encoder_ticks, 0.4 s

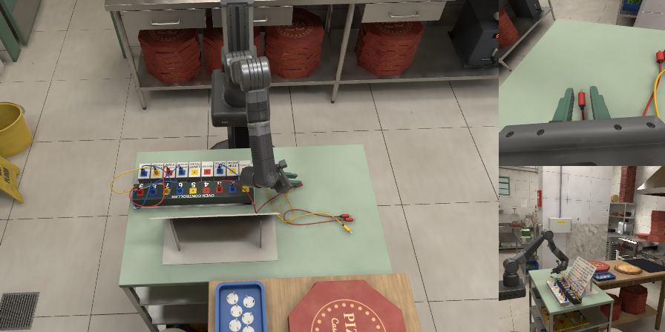R joints -9 59 77 56 74 45, 510 212 64, -31 76 -57, 93 38 0, 25. Torso joints 537. Base. Camera 1490 17 1536, -58 1 -81, 3 100 -1
1949,2715,2927,2686,2887,2555,25,537,0,0,2048

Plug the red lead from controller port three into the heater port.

1949,2718,2927,2687,2884,2555,25,538,0,0,2048
